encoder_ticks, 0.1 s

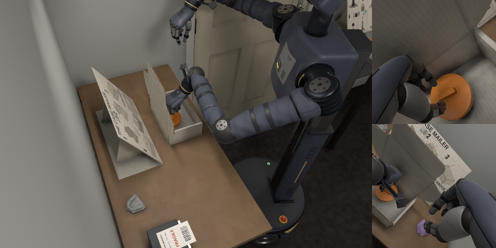R joints 74 60 -50 115 83 -82 17, 501 -221 342, 0 0 -100, 82 57 0, 5, tips 15 32 125, 16 61 126, 7 43 74, -10 40 66, -22 39 60. L joints 60 4 -81 84 23 -96 94, 550 -51 80, 0 -1 -100, -94 -35 0, 17, tips 15 -25 124, 16 -69 125, 6 -44 72, -10 -40 66, -22 -39 60. Torso joints 789. Base. Camera 537 889 1068, -4 -66 -75, -100 4 1
2894,2729,1481,3360,2994,1114,2238,5,15,32,125,16,61,126,7,43,74,-10,40,66,-22,39,60,2736,2090,1128,3000,2310,952,3122,17,15,-25,124,16,-69,125,6,-44,72,-10,-40,66,-22,-39,60,789,0,0,2048

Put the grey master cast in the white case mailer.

2895,2729,1481,3360,2994,1113,2238,5,15,32,124,15,61,125,7,43,74,-10,40,66,-21,38,59,2768,2103,1143,3071,2344,889,3118,16,16,-25,124,15,-68,125,6,-44,74,-10,-40,66,-21,-39,60,789,0,0,2048
